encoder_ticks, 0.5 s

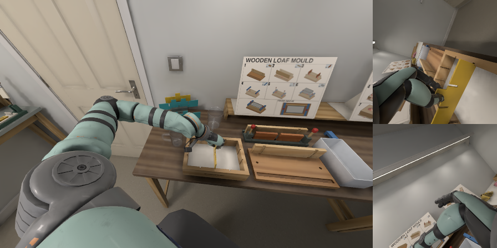R joints -4 65 45 117 -89 44 -125, 412 -410 485, 51 86 1, 85 -50 18, 81, tips 13 -10 103, 18 89 104, 3 90 105. L joints 57 67 -67 125 60 -47 18, 438 127 120, 37 4 -93, -32 94 -9, 0, tips 13 -32 104, 20 -44 106, 2 -42 105. Torso joints 317. Base. Head 33 42. Camera 92 45 590, 59 41 -70, 54 -84 -3
1998,2788,2562,3377,1030,2547,622,81,13,-10,103,18,89,104,3,90,105,2696,2805,1281,3467,2732,1516,2257,0,13,-32,104,20,-44,106,2,-42,105,317,0,0,2048,2423,2521

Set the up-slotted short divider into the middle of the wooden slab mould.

1998,2788,2562,3377,1030,2547,622,81,13,-10,103,18,89,104,3,90,105,2687,2799,1280,3463,2718,1519,2258,0,15,-51,96,18,-34,102,5,-32,100,317,0,0,2048,2423,2521
